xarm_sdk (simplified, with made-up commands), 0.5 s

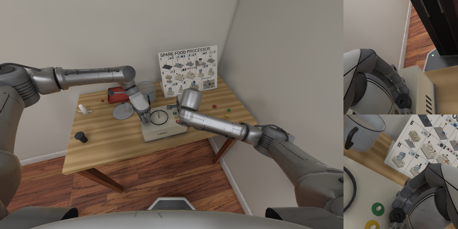R 601 -48 122, 2 0 -100, 100 9 2, 20, tips 15 32 134, 26 68 135, 7 68 135, -11 46 60. L 544 153 122, -1 -1 -100, 73 69 -1, 20, tips 15 -31 134, 25 -67 135, 6 -68 135, -12 -47 60. Base. Head 0 52. Camera 133 1 687, 62 0 -79, 0 -100 0
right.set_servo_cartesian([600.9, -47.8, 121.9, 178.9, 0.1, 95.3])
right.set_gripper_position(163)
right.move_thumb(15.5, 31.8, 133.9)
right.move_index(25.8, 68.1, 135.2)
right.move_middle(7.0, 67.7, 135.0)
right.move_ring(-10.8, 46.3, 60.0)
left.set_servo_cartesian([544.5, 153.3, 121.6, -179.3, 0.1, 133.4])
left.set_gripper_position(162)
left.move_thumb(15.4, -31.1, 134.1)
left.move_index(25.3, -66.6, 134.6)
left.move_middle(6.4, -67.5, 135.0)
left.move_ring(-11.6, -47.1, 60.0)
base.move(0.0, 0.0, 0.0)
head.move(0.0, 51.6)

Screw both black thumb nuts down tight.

right.set_servo_cartesian([599.2, -46.5, 128.4, 179.4, 0.0, 141.1])
right.set_gripper_position(219)
right.move_thumb(14.3, 27.6, 134.0)
right.move_index(25.8, 72.2, 135.1)
right.move_middle(6.8, 72.5, 134.4)
right.move_ring(-10.8, 46.2, 60.3)
left.set_servo_cartesian([545.4, 152.6, 127.0, -179.8, 0.1, 179.1])
left.set_gripper_position(217)
left.move_thumb(15.2, -26.7, 133.6)
left.move_index(25.4, -70.9, 134.6)
left.move_middle(6.4, -72.4, 134.8)
left.move_ring(-11.1, -46.4, 60.3)
